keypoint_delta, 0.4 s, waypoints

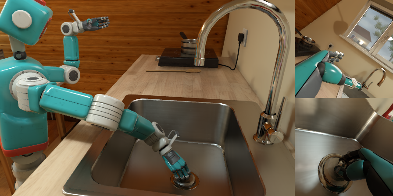R 116 503 566, 41 91 7, 45 -14 -88, 12, tips 12 20 81, 14 42 83, 3 42 82, -8 38 80, -18 39 72. L -199 68 981, 60 -13 -79, -77 15 -62, 63, tips 10 8 81, 14 -69 82, 3 -70 83, -8 -70 80, -19 -69 68. Camera 524, 0 39 92, 100 1 0

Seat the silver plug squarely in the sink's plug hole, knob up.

R500507500504499491493503512t500514495i500492497m500497499r500500501l500500500 L500500501
